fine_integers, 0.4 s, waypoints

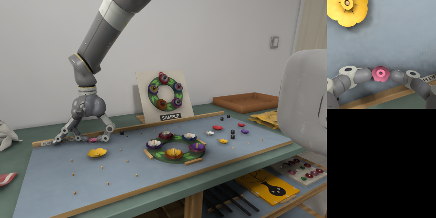R 764 164 23, 0 0 -100, 59 81 0, 29, tips 0 -29 158, 30 122 160, 0 24 160, -30 124 158. Base. Camera 79 352 327, 77 -58 -27, -60 -80 0
76407,16405,2272,9787,29825,19,2946,0,-2872,15811,3035,12177,15969,0,2404,15995,-3034,12387,15758,0,0,0

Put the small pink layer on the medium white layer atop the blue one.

75823,15619,5506,10820,29465,13,1379,0,-2572,15711,3034,11546,16470,0,2004,15895,-3034,11257,16719,-2,0,-3
